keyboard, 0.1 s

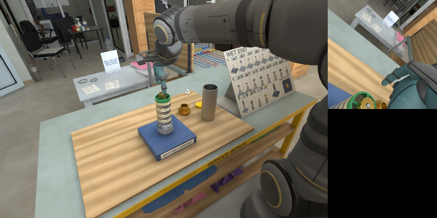R -27 249 506, -1 100 0, -25 0 97, 43, tips 11 2 105, 13 79 105, 6 37 58. Base. Camera 1273, -4 56 83, 100 7 0

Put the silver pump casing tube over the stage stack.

> r5 z5 middle 0 0 1
